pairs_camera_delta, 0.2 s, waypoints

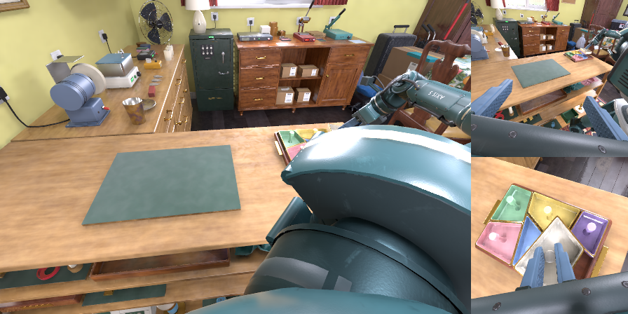R 372 -101 710, -37 38 85, 74 -43 52, 17. L -434 171 -4, 42 -34 84, 87 40 -28, 110. Base. Head -52 40. Camera 492, 0 -77 -64

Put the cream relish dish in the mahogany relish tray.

R: position x=+31 y=-1 z=+2 rotation rx=+0.0 ry=-3.8 rz=-3.2 grip=-17 | L: position x=+0 y=+0 z=+0 | base forward=+0 left=+0 turn_left=+0.0 | head pan=+0.1 tilt=+0.0
